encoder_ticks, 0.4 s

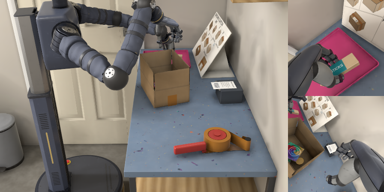R joints 66 55 -28 115 79 -94 17, 502 -249 362, 7 4 -100, 87 49 9, 60, tips 15 9 125, 21 84 125, 4 84 125, -12 85 121, -27 87 109. L joints 67 36 -78 83 35 -93 119, 644 277 72, 17 -7 -98, -36 -93 0, 30, tips 16 -22 124, 21 -68 126, 4 -67 125, -13 -66 122, -28 -64 109. Torso joints 735. Base. Camera 209 -1649 889, 11 87 -49, 99 -15 -4
2798,2677,1734,3354,2947,978,2245,60,15,9,125,21,84,125,4,84,125,-12,85,121,-27,87,109,2811,2460,1159,2988,2441,993,3397,30,16,-22,124,21,-68,126,4,-67,125,-13,-66,122,-28,-64,109,735,0,0,2048

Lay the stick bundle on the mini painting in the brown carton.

2799,2677,1734,3354,2947,977,2245,60,15,9,125,21,84,125,4,84,126,-12,84,121,-27,87,109,2900,2521,1182,3176,2527,1013,3180,15,16,-42,119,21,-58,123,4,-61,124,-12,-63,121,-27,-63,109,735,0,0,2048
